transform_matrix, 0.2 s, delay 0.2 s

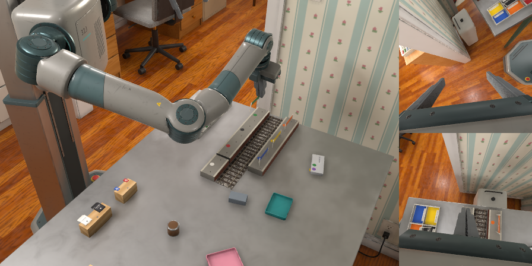R 675 97 104, 9 38 -92, 92 -39 -7, 2. L 361 486 236, 38 1 -92, -62 -74 -26, 128. Base. Camera 670 -1129 900, -13 77 -63, 99 17 0
right matrix: 0.385 0.918 0.090 0.675 0.838 -0.389 0.383 0.097 0.387 -0.072 -0.919 0.104; gripper: 0.002
left matrix: 0.689 -0.617 0.380 0.361 -0.671 -0.741 0.014 0.486 0.273 -0.265 -0.925 0.236; gripper: 0.128
base: 0.000 0.000 0.000

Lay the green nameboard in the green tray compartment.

right matrix: 0.541 0.833 -0.118 0.611 0.748 -0.412 0.520 0.058 0.385 -0.370 -0.846 0.109; gripper: 0.003
left matrix: 0.689 -0.617 0.380 0.361 -0.672 -0.741 0.016 0.486 0.272 -0.266 -0.925 0.236
base: 0.000 0.000 0.001
